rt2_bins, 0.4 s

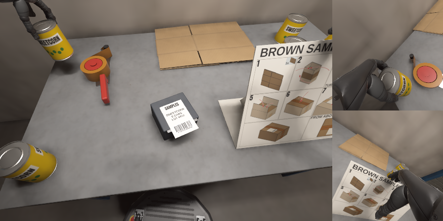R 442 -315 297, 0 0 -100, 100 0 0, 96, tips 15 -12 123, 21 106 124, 4 106 125, -13 107 122, -28 104 102. L 639 475 198, -2 0 -100, -100 6 2, 78, tips 15 -1 125, 24 -94 126, 6 -94 126, -11 -43 55, -22 -42 51. Base. Head 5 47. Camera 163 8 473, 53 6 -84, 9 -100 -2

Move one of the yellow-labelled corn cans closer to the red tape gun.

0 128 128 128 128 128 128 0 128 128 128 128 128 128 128 128 128 128 128 128 128 128 128 126 150 79 127 128 135 86 128 128 128 128 128 128 128 128 128 128 128 128 128 128 128 128 128 128 128 128
